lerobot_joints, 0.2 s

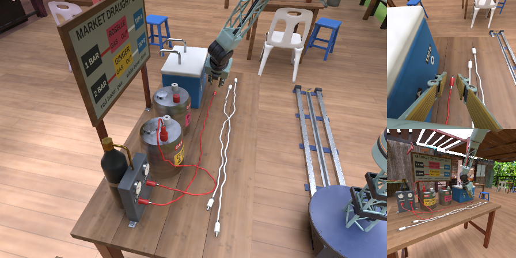R joints 9 65 88 -69 36 147, 909 -329 97, 9 -57 -82, -99 4 -14, 34. Torso joints 269. Camera 774 881 851, 16 -72 -68, -98 -22 1
{"j1.pos": 9.1, "j2.pos": 64.9, "j3.pos": 88.2, "j4.pos": -69.0, "j5.pos": 36.1, "j6.pos": 146.7, "grip.pos": 20, "t1.pos": 269.4}

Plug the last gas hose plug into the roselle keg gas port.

{"j1.pos": 8.9, "j2.pos": 65.0, "j3.pos": 88.2, "j4.pos": -69.6, "j5.pos": 36.6, "j6.pos": 147.4, "grip.pos": 20, "t1.pos": 269.3}
